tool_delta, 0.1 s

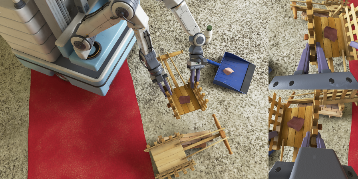R 62 1063 580, 38 79 -49, -92 27 -28, 16. L 203 1063 623, -4 79 -61, -92 -26 -28, 16. Camera 1279, -9 86 50, 99 11 0

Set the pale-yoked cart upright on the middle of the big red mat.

R500500500498500499485 L500502500501500501532
